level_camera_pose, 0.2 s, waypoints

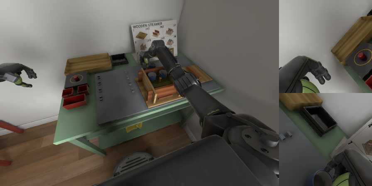R 37 464 656, 0 100 0, -56 0 83, 30, tips 15 15 124, 15 76 125, 6 44 72, -10 40 64, -21 39 57. L -525 326 343, -19 94 28, 13 30 -94, 32, tips 15 -23 125, 24 -71 125, 6 -70 125, -10 -40 66, -22 -39 60. Base. Head -19 51. Camera 519, 0 77 63, 100 0 0
R509616414500600500444500583030t500500500i500500500m500500500r500500500l500500500 L369581336481594528513530406032t500500500i500500500m500500500r500500500l500500500 B500500500 E500500

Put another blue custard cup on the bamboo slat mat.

R509614414500600500444500583015t502528493i503473493m500500498r500500498l501500498 L369581336481594528513531406032i500499500m500499500
